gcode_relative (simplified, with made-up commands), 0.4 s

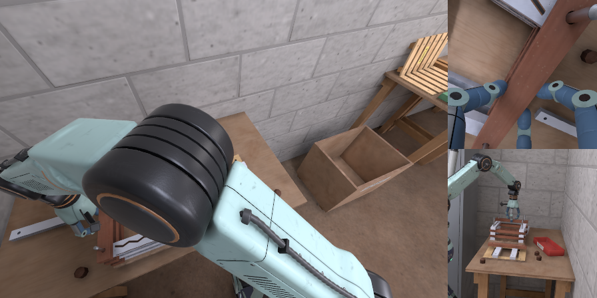R 286 507 135, 0 0 -100, -13 99 1, 36, tips 0 -29 146, 20 14 144, -20 15 144. Base. Head -13 53. Camera 47 194 681, 59 -13 -80, -22 -98 0

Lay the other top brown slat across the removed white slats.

G91 G1 X0.0 Y-0.2 Z1.7 A-0.3 B-0.2 C0.0 S21.2
M100 (index) 1.4 -1.6 0.2
M100 (middle) -1.2 -0.9 0.3
